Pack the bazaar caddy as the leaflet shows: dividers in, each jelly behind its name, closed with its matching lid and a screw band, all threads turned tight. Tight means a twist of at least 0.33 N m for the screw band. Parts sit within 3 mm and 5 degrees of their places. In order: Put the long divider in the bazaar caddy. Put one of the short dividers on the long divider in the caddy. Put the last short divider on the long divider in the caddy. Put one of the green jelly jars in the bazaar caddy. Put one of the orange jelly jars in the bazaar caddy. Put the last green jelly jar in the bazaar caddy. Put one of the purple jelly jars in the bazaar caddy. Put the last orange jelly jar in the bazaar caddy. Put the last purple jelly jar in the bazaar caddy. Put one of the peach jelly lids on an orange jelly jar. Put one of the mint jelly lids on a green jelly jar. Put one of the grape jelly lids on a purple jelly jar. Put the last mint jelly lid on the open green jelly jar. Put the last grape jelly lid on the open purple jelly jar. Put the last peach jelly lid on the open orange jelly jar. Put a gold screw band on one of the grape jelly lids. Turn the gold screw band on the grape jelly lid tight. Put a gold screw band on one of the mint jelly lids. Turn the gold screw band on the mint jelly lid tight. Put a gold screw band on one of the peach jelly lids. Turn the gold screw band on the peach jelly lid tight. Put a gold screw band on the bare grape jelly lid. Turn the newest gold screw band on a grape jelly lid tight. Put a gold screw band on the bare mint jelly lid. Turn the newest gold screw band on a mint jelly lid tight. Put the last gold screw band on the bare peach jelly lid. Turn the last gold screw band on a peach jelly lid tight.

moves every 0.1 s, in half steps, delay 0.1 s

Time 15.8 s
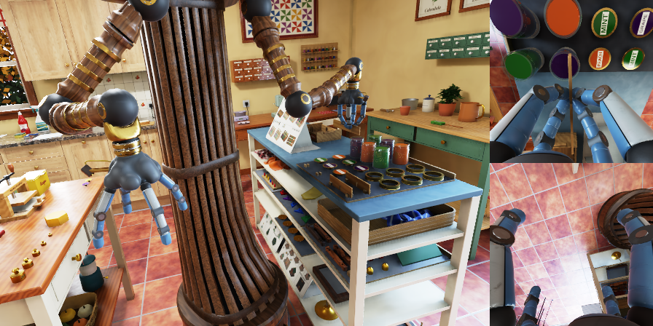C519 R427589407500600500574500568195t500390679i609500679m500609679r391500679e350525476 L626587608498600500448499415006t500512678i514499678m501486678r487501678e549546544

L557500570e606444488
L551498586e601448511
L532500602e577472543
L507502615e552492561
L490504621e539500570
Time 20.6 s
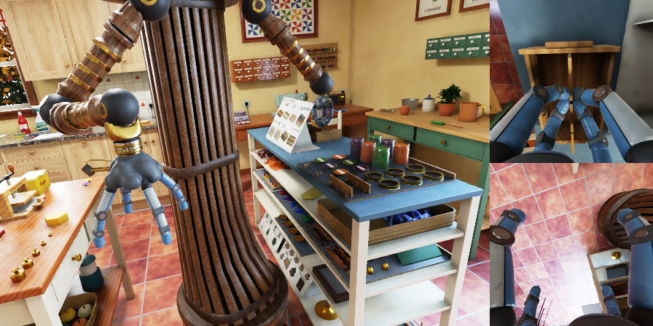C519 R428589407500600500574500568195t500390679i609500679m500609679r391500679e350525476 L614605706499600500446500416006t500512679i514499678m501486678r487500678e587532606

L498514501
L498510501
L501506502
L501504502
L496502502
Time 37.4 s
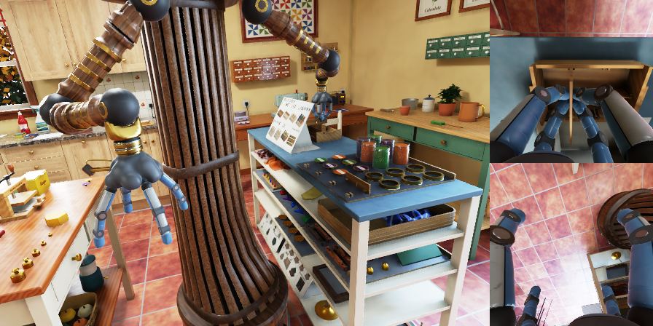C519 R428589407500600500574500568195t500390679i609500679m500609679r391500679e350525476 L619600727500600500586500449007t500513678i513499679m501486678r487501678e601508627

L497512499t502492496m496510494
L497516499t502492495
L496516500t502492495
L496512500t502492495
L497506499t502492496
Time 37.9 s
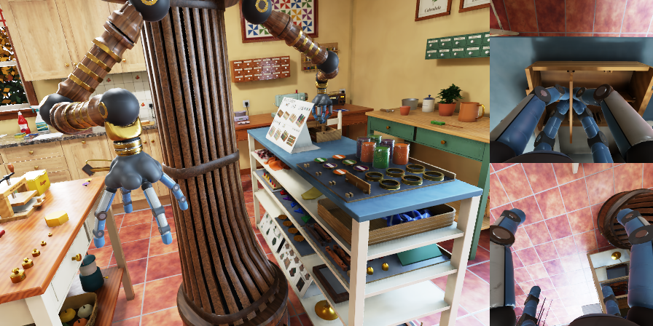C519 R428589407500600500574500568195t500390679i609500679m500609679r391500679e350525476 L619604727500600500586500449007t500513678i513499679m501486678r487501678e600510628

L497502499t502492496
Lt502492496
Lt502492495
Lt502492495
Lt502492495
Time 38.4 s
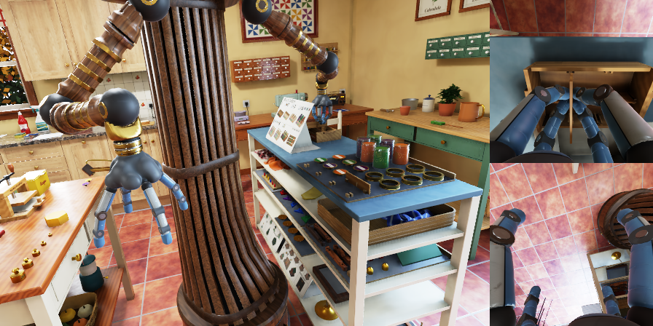C519 R428589407500600500574500568195t500390679i609500679m500609679r391500679e350525476 L619605727500600500586500449007t500513678i513499679m501486678r487501678e600510628

L496498502t502492496
Lt502492496
Lt502492496r507494496
L496498500t502492495
Lt502492495
Lt502492495
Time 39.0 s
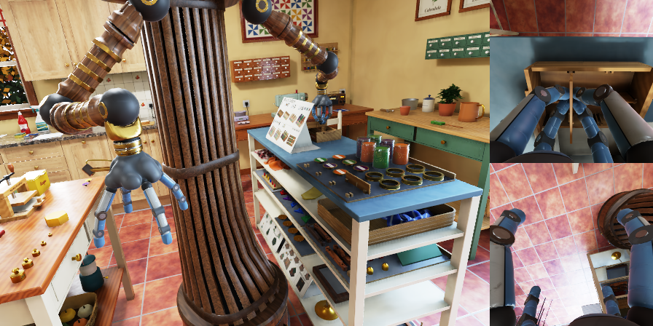C519 R428589407500600500574500568195t500390679i609500679m500609679r391500679e350525476 L619605727500600500586500449007t500513678i513499679m501486678r487501678e600510628

Lt502492496
L498500501t502492496
L500502500t502492496
L498504501t502491495
L498504501t502491495
L498504501t502492495
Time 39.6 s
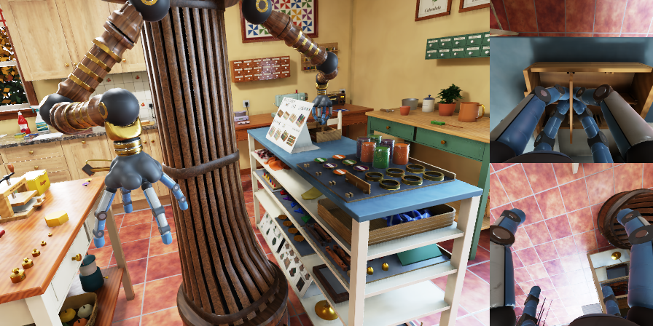C519 R428589407500600500574500568195t500390679i609500679m500609679r391500679e350525476 L619606727500600500586500449007t500513678i513499679m501486678r487501678e599510628

L500502500t502492495
L497502499t502492495
L493502499t502492496
L495504498t502492496e503496501
L500504500t502492496
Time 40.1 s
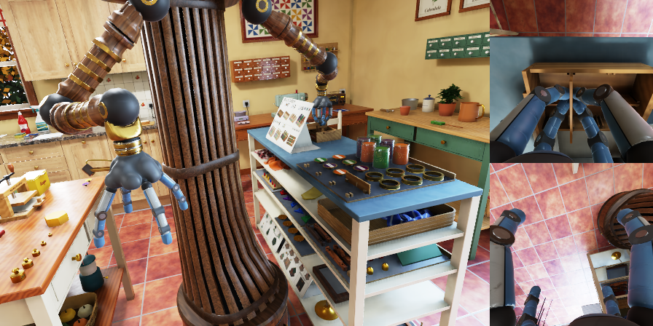C519 R428589407500600500574500568195t500390679i609500679m500609679r391500679e350525476 L619607727500600500586500449007t500513678i513499679m501486678r487501678e599511628

L499504503t502491495
L497504504t502492495
L497502499t502492495
L497502495t502492495
L498504496t502492496
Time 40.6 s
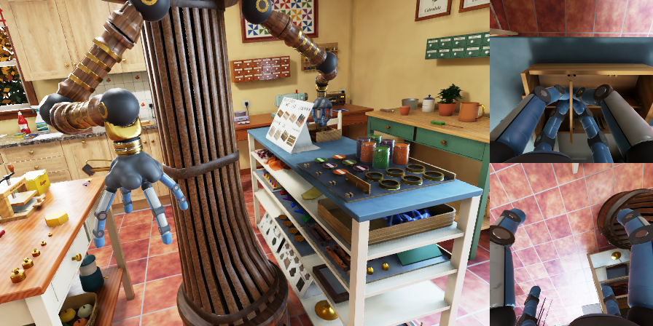C519 R428589407500600500574500568195t500390679i609500679m500609679r391500679e350525476 L619609727500600500586500449007t500513678i513499679m501486678r487501678e599510629

L497504504t502492496
L496506502t502492496
L497506499t502491495
Lt502491495
Lt502491495
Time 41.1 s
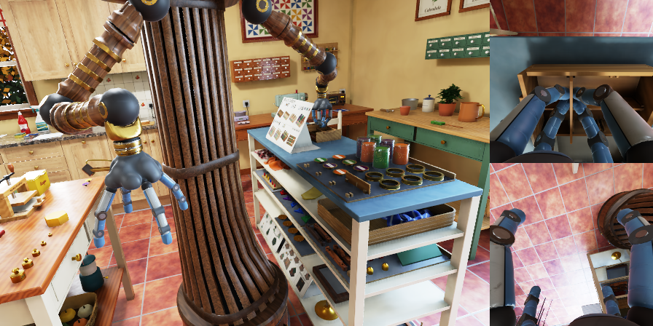C519 R428589407500600500574500568195t500390679i609500679m500609679r391500679e350525476 L619611727500600500586500449007t500513678i513499679m501486678r487501678e598511630

Lt502491495
L497498499t502491495
Lt502491495
L497502499t502491495
L498506501t502491495
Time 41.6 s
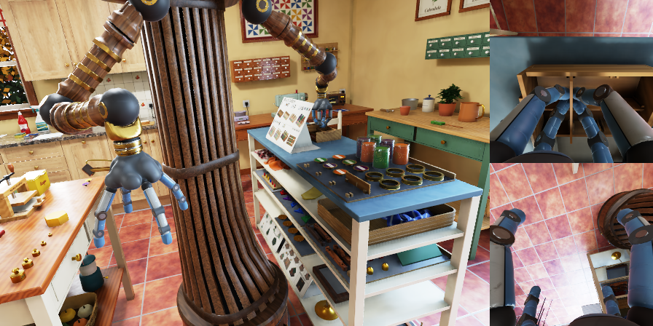C519 R428589407500600500574500568195t500390679i609500679m500609679r391500679e350525476 L619611727500600500586500449007t500513678i513499679m501486678r487501678e598511630

L499506503t502491495
L499502503t502492495m495510494
L496502502t502492495
L494502501t502492495
L494502496t502491495
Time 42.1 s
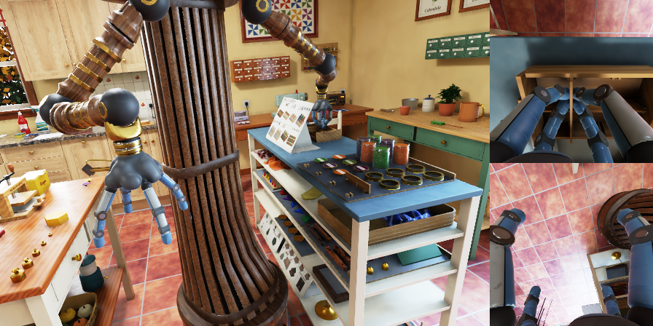C519 R428589407500600500574500568195t500390679i609500679m500609679r391500679e350525476 L619613727500600500586500449007t500513678i513499679m500486678r487501678e597511630

L497502495t502491495
L500502496t502491495
L504502498t502492496
L501506502t502492496
L496510502t502492495
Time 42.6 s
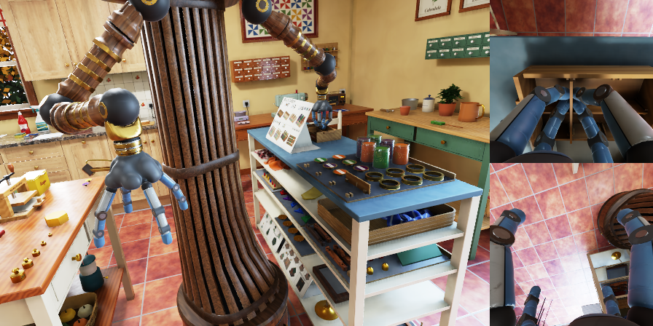C519 R428589407500600500574500568195t500390679i609500679m500609679r391500679e350525476 L619614727500600500586500449007t500513678i513499679m501486678r487501678e597512630

L495512503t502491495
L496512500t502491495
L497508499t502491495
L497504499t502491495
Lt502492495
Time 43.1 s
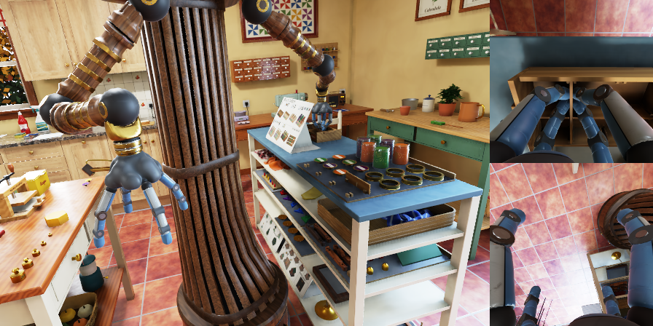C519 R428589407500600500574500568195t500390679i609500679m500609679r391500679e350525476 L619617727500600500586500449007t500513678i513499679m500486678r487501678e596513631

Lt502492495
Lt502492495
Lt502491495
Lt501494497i491504495m497507496r506496497
Lt500498499i497502499m499502499r502498499
Lt500501500i501500500m500499500r499500500
Lt500501500m500499500r498500500
Lt500502500i502501500m499498500r498500500
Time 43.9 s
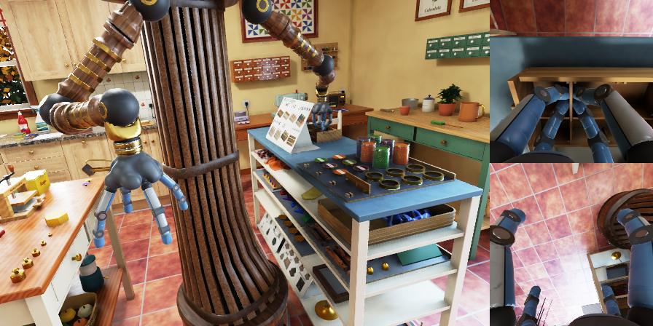C519 R428589407500600500574500568195t500390679i609500679m500609679r391500679e350525476 L619617727500600500586500449010t500514678i514498679m501485678r486501678e596513631

Lt500503500i502501500m499498500r497499500
Lt500504500i504501500m499496500r496499500
Lt500504499i504501499
Lt500501500i502500500r498500500
Lm500497500
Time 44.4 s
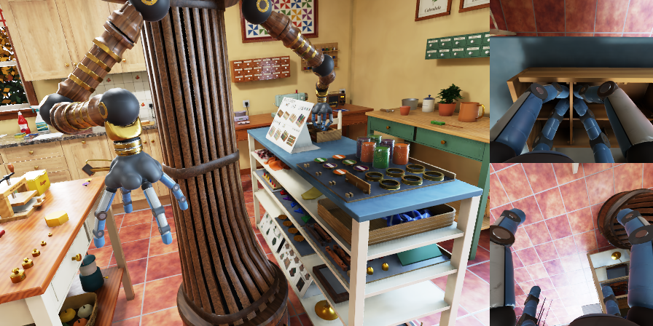C519 R428589407500600500574500568195t500390679i609500679m500609679r391500679e350525476 L619617727500600500586500449017t500519678i518499678m501482678r482501678e596513631

hold
Lm499497501
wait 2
L496482502t500505500i506501500m499491502r494500501
L496462500t500506500m498489502
L498440487500502500500m499493501r495499501
L501430470500506500500m500499500e534484452
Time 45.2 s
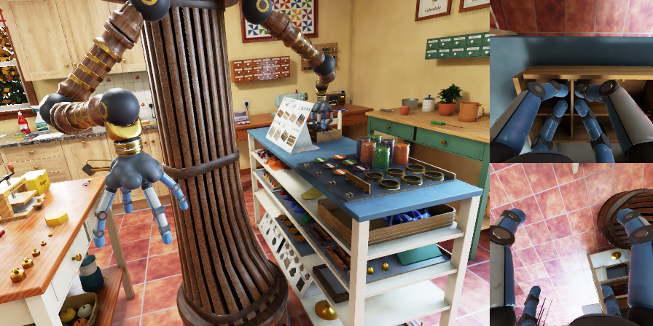C519 R428589407500600500574500568195t500390679i609500679m500609679r391500679e350525476 L619614727500600500586500449028t500522678i522500679m500475679r478501678e597512630

L504438440500512500500m501503500
L508454412498518501500r499500500
L508472389498522501500m500502500
L509482378498524501500
L508488371499524503500e499522376
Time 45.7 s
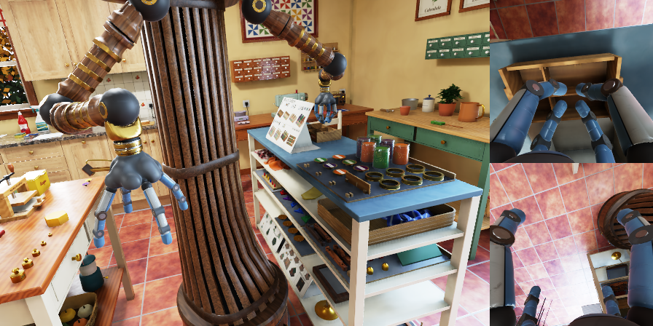C519 R428589407500600500574500568195t500390679i609500679m500609679r391500679e350525476 L621599708501600501578500438030t500524678i524500679m500475679r476500679e604514606

L508488371497524504500e493516377
L509490373496526502500e482518382
L509490373496526502500e475516385
L511488372496526502500e469510386
L511488372496524502500e461508390
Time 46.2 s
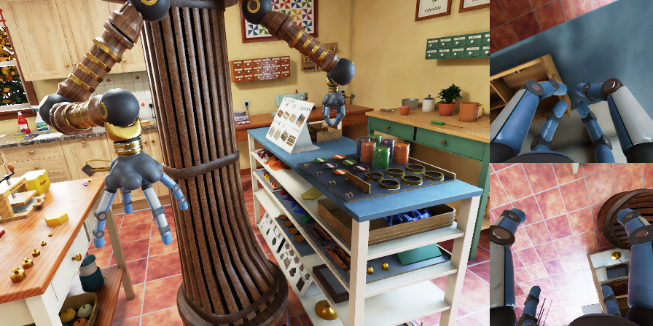C519 R428589407500600500574500568195t500390679i609500679m500609679r391500679e350525476 L623596673501600501561501421029t500524678i524500679m500475679r475500679e600519572

L509490373498524501500e456504392
L509490373498526501500
L507488374496526502500
L503490374496526502500
L494492374496524502500
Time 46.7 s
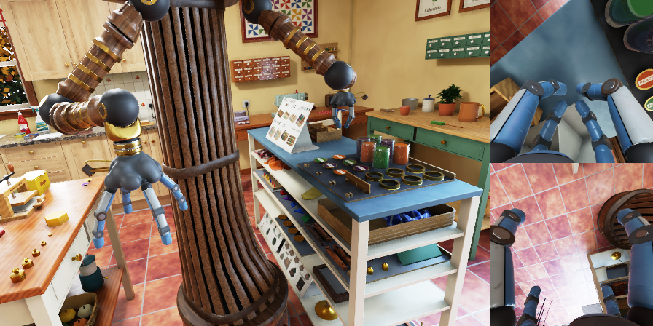C519 R428589407500600500574500568195t500390679i609500679m500609679r391500679e350525476 L626593638501600501541501409029t500524678i524500679m500475679r475500679e587521542

L485492374499524503500
L477494375499526503500e422486409
L474498375496526502500
L472500375496524502500
L472500375498526501500
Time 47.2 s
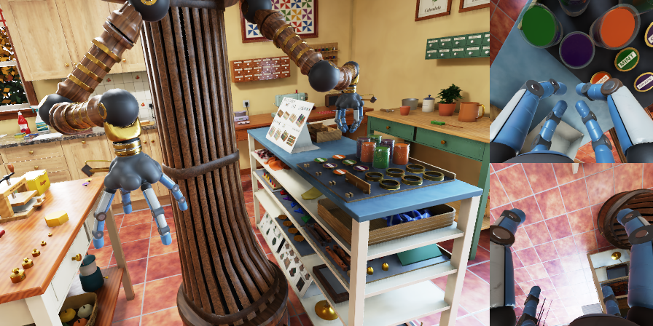C519 R427590407500600500574500568195t500390679i609500679m500609679r391500679e350525476 L622591603501600501518501402029t500524678i524500679m500475679r475500679e565519516

L474500375498526501500
L473502377499524503500
L473506377499524503500
L474508379498526501500
L472510380498526501500
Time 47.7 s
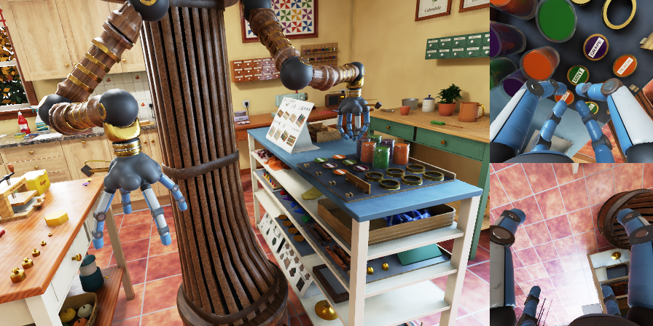C519 R427590407500600500574500568195t500390679i609500679m500609679r391500679e350525476 L614591568501600501494501400029t500524678i524500679m500475679r475500679e537513499

L472510380498524501500
L474510379498524501500
L474512379499526503500
L474512379498526501500
L474512379498524501500
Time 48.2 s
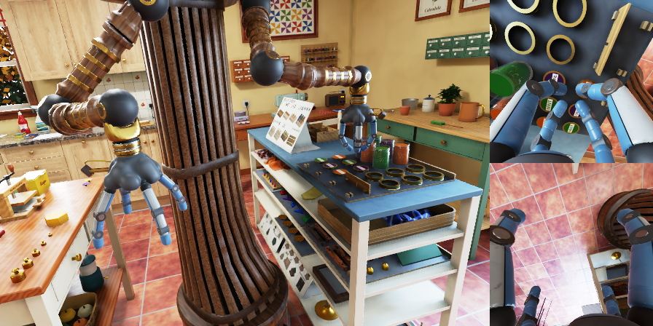C519 R427590407500600500574500568195t500390679i609500679m500609679r391500679e350525476 L606594534500600501470501405029t500524678i524500679m500475679r475500679e513507492

L474514384498522501500
L476516392498522501500
L481522416499518498500
L487530442499512498500
L493528472498506501500
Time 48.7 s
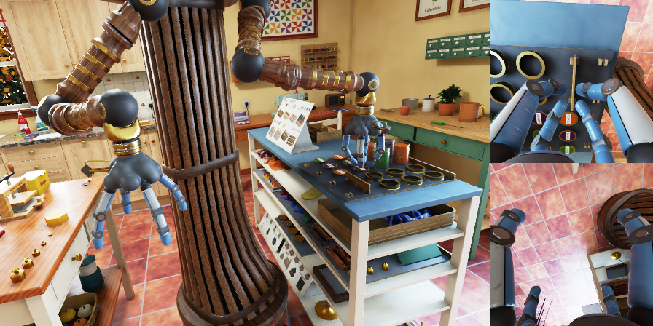C519 R427590407500600500574500568195t500390679i609500679m500609679r391500679e350525476 L600599503500600501451501413029t500524678i524500679m500475679r475500679e500504491

L497520495
L502512504497500499500
hold
L499498503
hold
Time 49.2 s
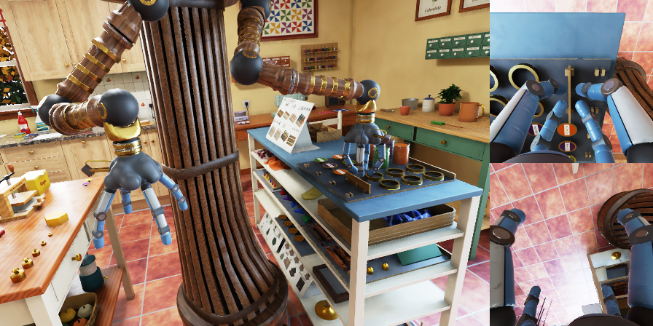C519 R427589407500600500574500568195t500390679i609500679m500609679r391500679e350525476 L599604499500600500448500414029t500524678i524500679m500475679r475500679e499505493

hold
hold
L503500505
L505500506
hold
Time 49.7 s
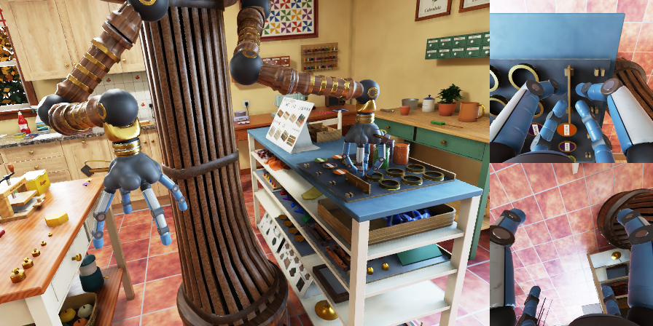C519 R427590407500600500574500568195t500390679i609500679m500609679r391500679e350525476 L599604499500600500448500414029t500524678i524500679m500475679r475500679e499505493

hold
L499500503
hold
L499504503
L502516504
L504532503
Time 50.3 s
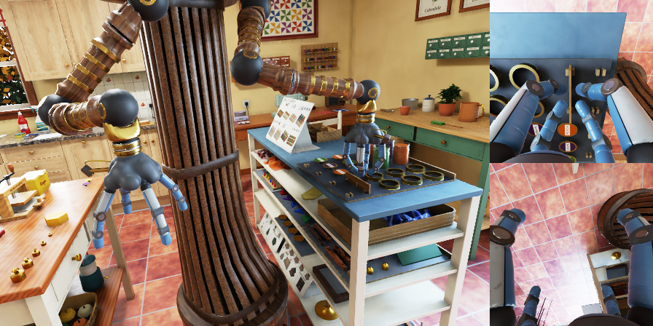C519 R427590407500600500574500568195t500390679i609500679m500609679r391500679e350525476 L599605499500600500448500414029t500524678i524500679m500475679r475500679e500506493

L504548503e515516508
L502550504e513516509
L500536504
L499520503
hold
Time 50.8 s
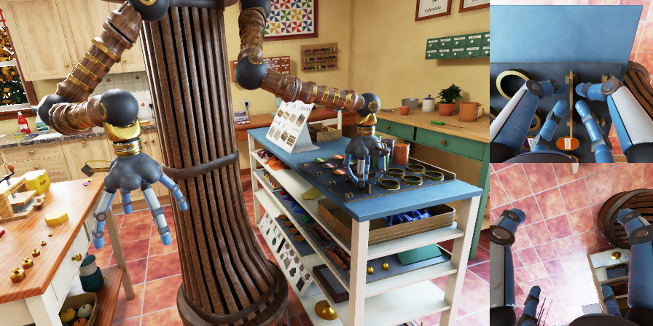C519 R427590407500600500574500568195t500390679i609500679m500609679r391500679e350525476 L600616499500600500448500414029t500524678i524500679m500475679r475500679e502510495

L499500503
hold
hold
Lt500497501i495500500m500505500r504500500
Lt500496501i494500500r505500500
Lt500496500i494500500m500506500r505500500
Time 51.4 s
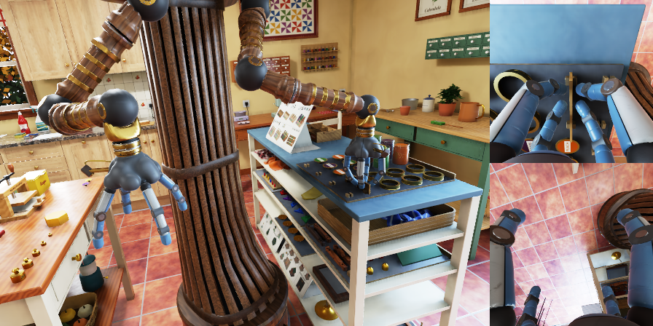C519 R427590407500600500574500568195t500390679i609500679m500609679r391500679e350525476 L600617499500600500448500414028t500524679i524500679m500476679r476500679e502510495

Lt500494500i494500500m500506500r505500500
Lt500495500i494500500m500506500r505500500
Lt500495500i494500500m500506500r506500500
Lt500494499i493500499m500506499r506500499
Lt500498499i497500498m500503498r502500499
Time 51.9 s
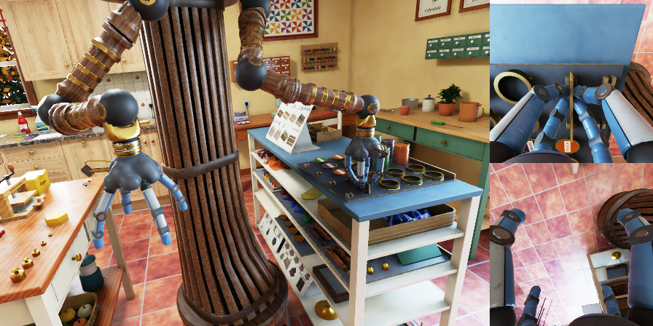C519 R427590407500600500574500568195t500390679i609500679m500609679r391500679e350525476 L600617499500600500448500414012t500516679i515500680m500484680r483500680e502510495

Lt500496497i493501495m499507495r506500496
Lt500494496i489502493m499511493r510499494
Lt500492495i487502492m499513493r512499493
Li488502493m499512494r510498494
Lr509498495
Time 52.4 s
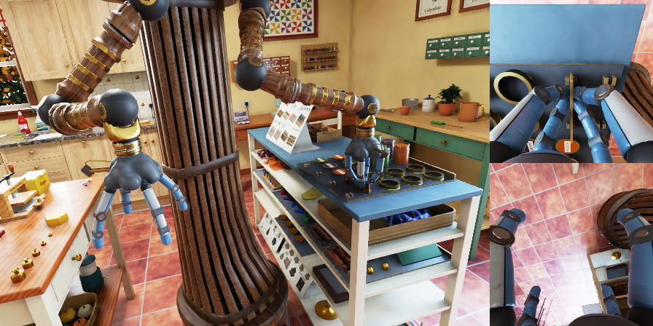C519 R427590407500600500574500568195t500390679i609500679m500609679r391500679e350525476 L600617499500600500448500414008t500514678i513499679m501487678r487501678e502510495

Lr509497495
hold
L501494502
L502480504
L501462511
L504440527500494500500
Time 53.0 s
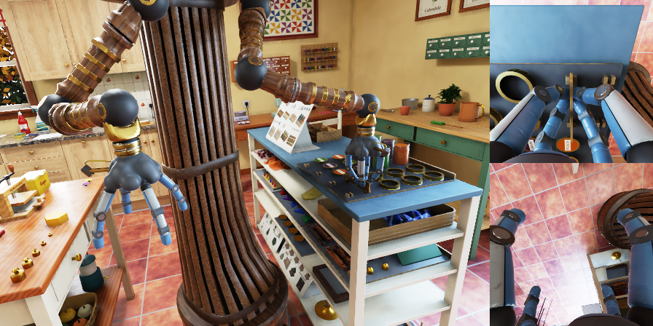C519 R427590407500600500574500568195t500390679i609500679m500609679r391500679e350525476 L600615499500600500448500414007t500514678i513499678m501487678r487501678e502510495

L511428550500488500500i488503494m498511494r508496496
L517430576501484502500
L523436596501480502500
L526440608501478502500
L527448614501476502500e557490490
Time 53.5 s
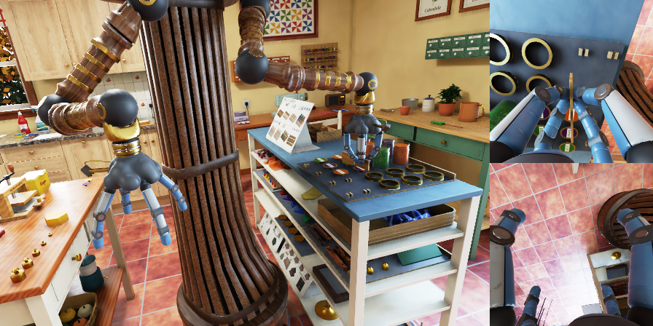C519 R427590407500600500574500568195t500390679i609500679m500609679r391500679e350525476 L603597515500600500459500409007t500514678i513499679m501487678r487501678e505505491

L526458616500476500500i488504493r509495495
L525470619500476500500
L526484621501474502500
L529494622501472502500
L529500626502474499500
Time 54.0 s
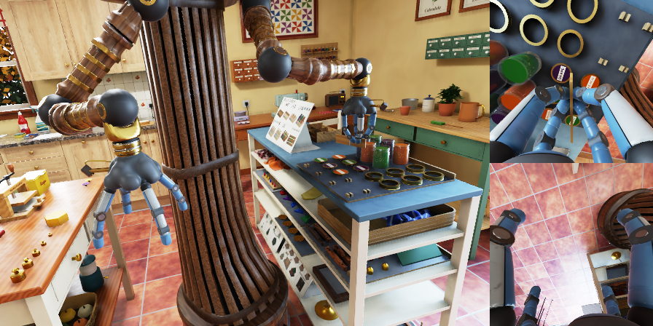C519 R427590407500600500574500568195t500390679i609500679m500609679r391500679e350525476 L611587546500600499481499402007t500514678i513499679m501487678r487501678e524505492

L529500626502474499500
L528500625500474500500
L528500625500474500500i488505493m497511494r509495495
L526500625502474499500
L528500625502474499500
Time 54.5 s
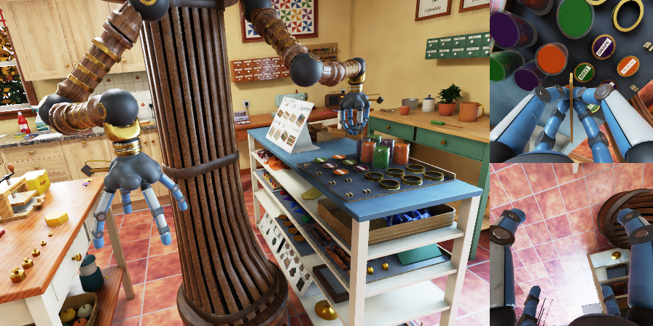C519 R427589407500600500574500568195t500390679i609500679m500609679r391500679e350525476 L619587580500600499507499400007t500514678i513499679m501487678r487501678e551512503

L528500625502474499500
L528500625502472499500
L527500623501472497500
L528500625501474497500t501493497i488506493r509494495e588498584
L528500625502474499500
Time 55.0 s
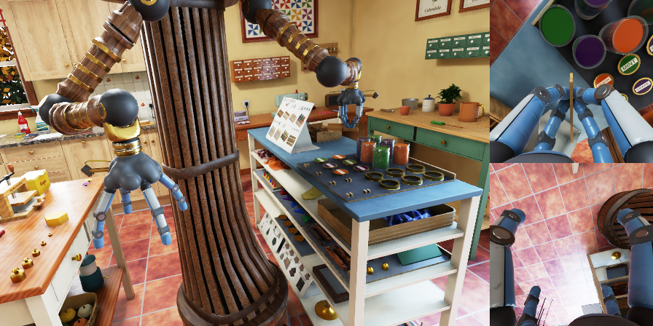C519 R427589407500600500574500568195t500390679i609500679m500609679r391500679e350525476 L626587614500600500532500405007t500514678i513499679m501487678r487501678e577516524

L525502624502474499500
L518506623502474499500
L510508624501474497500
L498510623501474497500
L489510623503474496500e541490598
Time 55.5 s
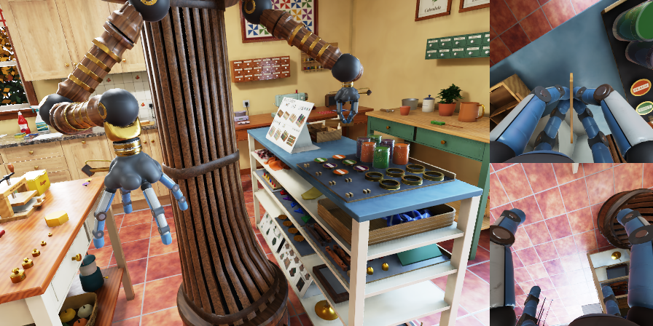C519 R428589407500600500574500568195t500390679i609500679m500609679r391500679e350525476 L632588648499600499555500416007t500514678i513499679m501487679r487501678e598515552

L485510623504474498500
L482510622502474499500
L480510623502474499500
L481510621503474496500
L483512615503476496500e509484605
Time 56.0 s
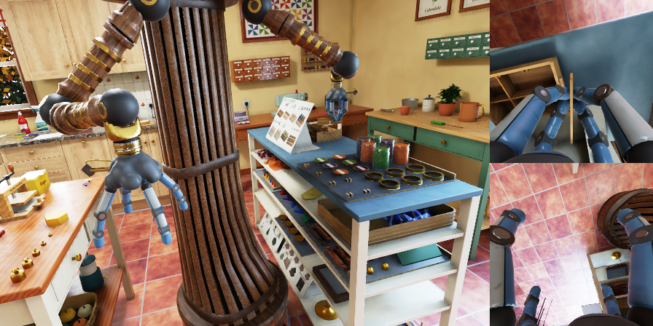C519 R428589407500600500574500568195t500390679i609500679m500609679r391500679e350525476 L628592683499600499574500433007t500514678i513499679m501487679r487501678e607512583

L483518602504478498500e503486597
L487524578504484498500e496492573
L493528550504490498500e492500548
L499524521504494498500e493506521
L501516502
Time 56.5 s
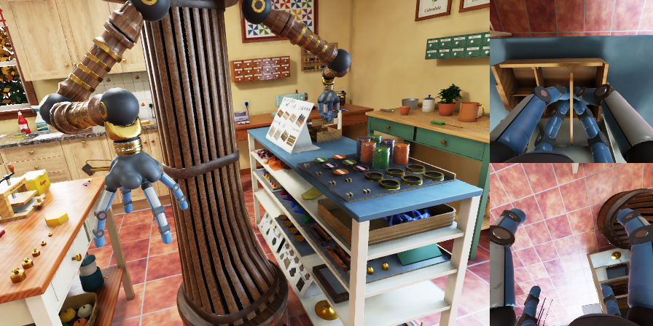C519 R428589407500600500574500568195t500390679i609500679m500609679r391500679e350525476 L624598708499600499585500447007t500514678i513499679m501487679r487501678e607509607

hold
hold
Lt501493496i488507493m496511493r508493495
hold
hold
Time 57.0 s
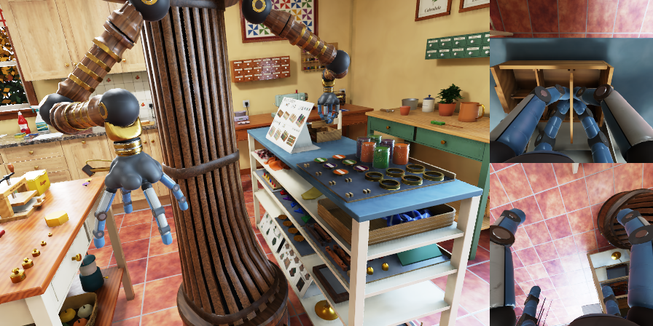C519 R428589407500600500574500568195t500390679i609500679m500609679r391500679e350525476 L624600708500600501586501448007t500514678i513499679m501487678r487501678e606510607

hold
L496498497
hold
hold
hold
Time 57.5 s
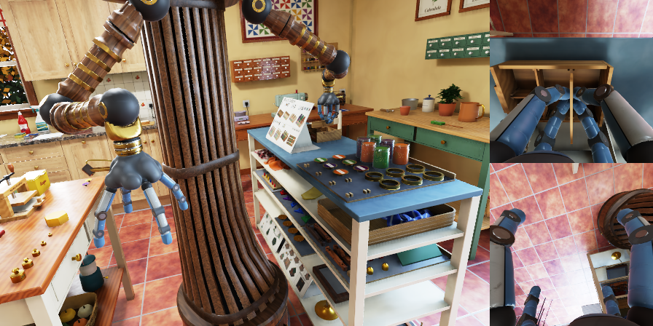C519 R428589407500600500574500568195t500390679i609500679m500609679r391500679e350525476 L624600708500600501586500448007t500514678i513499679m501487678r486501678e606510607

L496504502t501493496m496511494
L496510502
L498514501
L498516501t501493496
L496514502t501493496
